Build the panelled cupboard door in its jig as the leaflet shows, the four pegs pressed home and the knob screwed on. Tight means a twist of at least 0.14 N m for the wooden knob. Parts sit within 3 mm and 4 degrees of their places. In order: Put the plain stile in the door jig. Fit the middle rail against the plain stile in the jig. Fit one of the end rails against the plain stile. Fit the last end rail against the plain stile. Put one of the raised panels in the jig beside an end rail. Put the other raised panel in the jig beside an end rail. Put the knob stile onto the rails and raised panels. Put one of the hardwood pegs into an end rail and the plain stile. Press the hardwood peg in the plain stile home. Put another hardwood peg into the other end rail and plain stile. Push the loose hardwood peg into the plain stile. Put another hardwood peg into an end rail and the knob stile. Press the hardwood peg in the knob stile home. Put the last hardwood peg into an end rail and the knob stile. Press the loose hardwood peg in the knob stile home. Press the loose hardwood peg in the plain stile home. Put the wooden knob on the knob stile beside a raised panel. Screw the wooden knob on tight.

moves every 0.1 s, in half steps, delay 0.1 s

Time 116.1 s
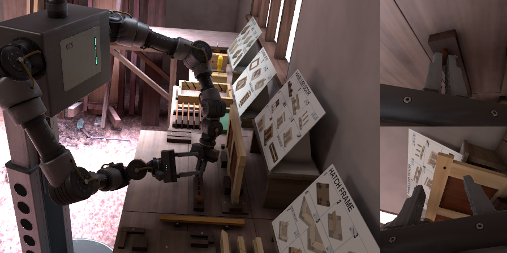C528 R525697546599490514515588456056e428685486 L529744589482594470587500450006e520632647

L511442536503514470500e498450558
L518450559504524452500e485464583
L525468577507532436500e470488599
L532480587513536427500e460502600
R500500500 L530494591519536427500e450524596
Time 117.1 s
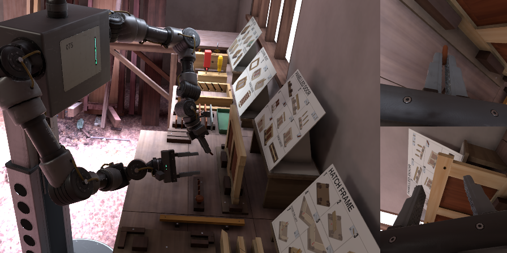C528 R525697546599490514515588456056e428685486 L540731619555582483532460414006e506630682

L523522573536516448500e446590508
L523532577542516444500e445610484
L523544583548514440500e444628458
L525544575546510444500e446618450
L528536555536506458500e456592452
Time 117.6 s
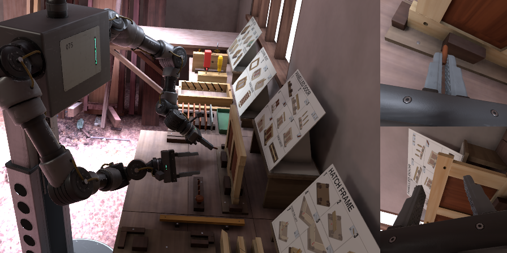C528 R525697546599490514515588456056e428685486 L546739639585553495505483402006e492653683

L529522529521504475500e475554465
L524510509510502488500
L516500497502500496500
L506500498
hold
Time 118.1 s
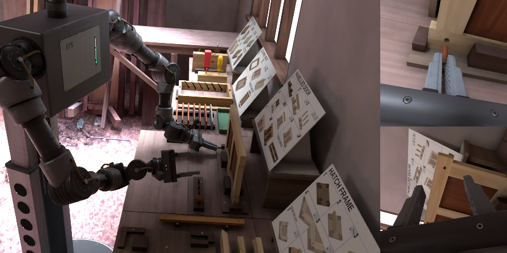C528 R525697546599490514515588456056e428684486 L552744647594535500500500400006e486665676

hold
hold
hold
L500500496
hold
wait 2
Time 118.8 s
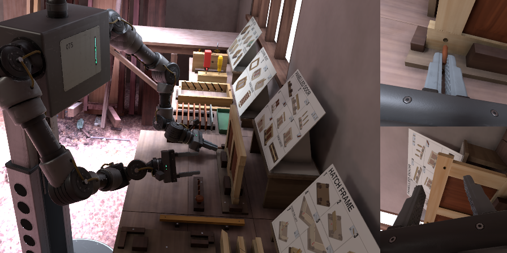C528 R525697546599490514515588456056e428684486 L552744646594535500500500400006e487665676

L504500500
L508500502
L514500501
L516500501
L516500501
L514500501
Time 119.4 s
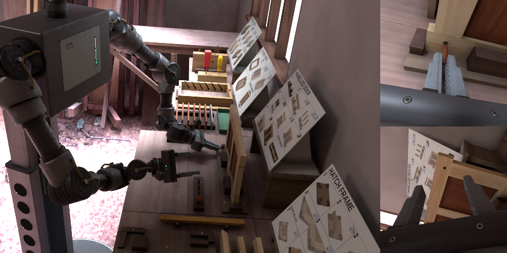C528 R525697546599490514515588456056e428684486 L554744647594535500500500400006e487665676

L512500500
L508500500
hold
hold
hold
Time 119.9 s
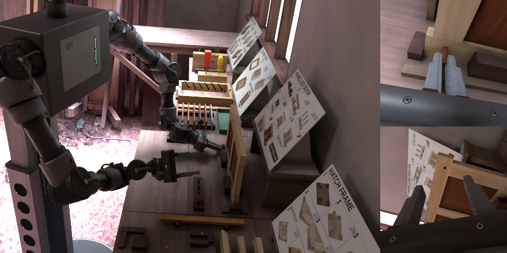C528 R525697546599490514515588456056e428684486 L557744647594535500500500400006e488664676

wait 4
L504498502
L508500502
L516500501
L522502501
L522502501
L520502501500500500500
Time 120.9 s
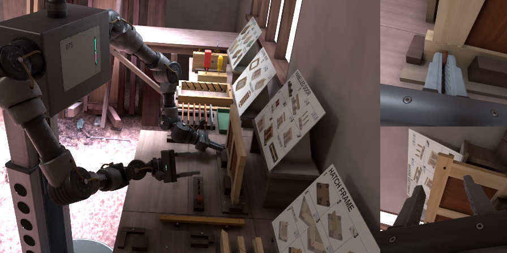C528 R525697546599490514515588456056e428684486 L559744647594535500500500400006e488664675

L520502501
L522502501
R506502502500500500500 L522502501
hold
hold
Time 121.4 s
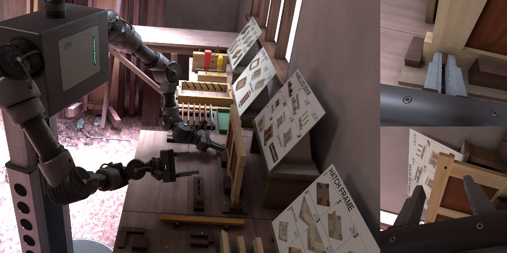C528 R524697546598489514516588456056e428684487 L560744647594535500500500400007e489664675

hold
L514500501
L510500502
L504498502
R502502500 L498498500
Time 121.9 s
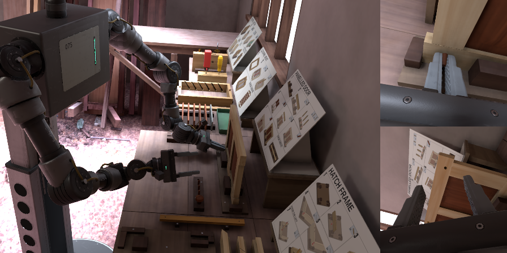C528 R525697546598489514516588456056e428684487 L561744647594535500500500400006e489664675

L494496500
L492496500
hold
hold
hold
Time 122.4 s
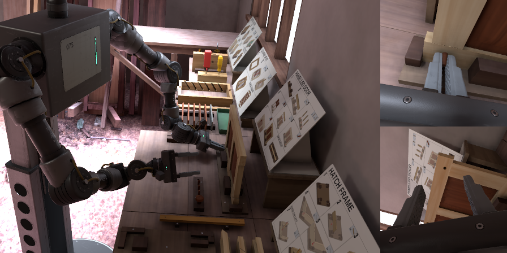C528 R525697546599489513516588456056e428685486 L560744647594535500500500400006e489664676

L496498500
hold
L494498500
hold
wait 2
L504498500
